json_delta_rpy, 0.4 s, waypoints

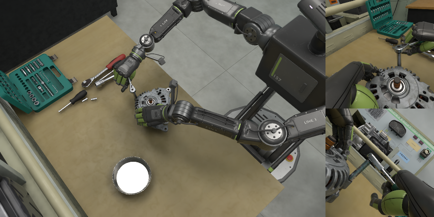R 547 -473 851, 62 8 -78, 74 26 62, 0, tips 29 51 118, 20 40 63, 5 40 64, -9 38 59, -20 32 53. L 517 -301 859, -27 -39 -88, -84 54 2, 96, tips 23 9 123, 23 -108 123, 2 -100 125, -13 -102 121, -28 -104 102. Camera 855 181 1968, -30 -37 -88, -76 65 -1

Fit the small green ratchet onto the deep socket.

{"right": {"position": {"x": -1.0, "y": 1.0, "z": 2.3}, "rotation": {"roll": -1.6, "pitch": -3.6, "yaw": -0.3}, "thumb": {"thumb_x": 0.6, "thumb_y": 1.0, "thumb_z": -0.4}, "index": {"index_x": 0.0, "index_y": -0.6, "index_z": 0.0}, "middle": {"middle_x": 0.0, "middle_y": -0.1, "middle_z": -0.1}, "ring": {"ring_x": 0.0, "ring_y": -0.1, "ring_z": -0.1}, "little": {"little_x": 0.8, "little_y": -0.3, "little_z": 0.3}}, "left": {"position": {"x": -2.5, "y": -1.4, "z": -6.4}, "rotation": {"roll": -0.2, "pitch": -0.5, "yaw": -0.9}, "grip": 0.86, "thumb": {"thumb_x": -12.3, "thumb_y": -14.9, "thumb_z": 0.6}, "index": {"index_x": -0.5, "index_y": 7.0, "index_z": 2.1}, "middle": {"middle_x": 3.1, "middle_y": 14.6, "middle_z": 0.1}, "ring": {"ring_x": 0.1, "ring_y": 0.0, "ring_z": 0.0}, "little": {"little_x": 0.1, "little_y": 0.0, "little_z": 0.1}}}
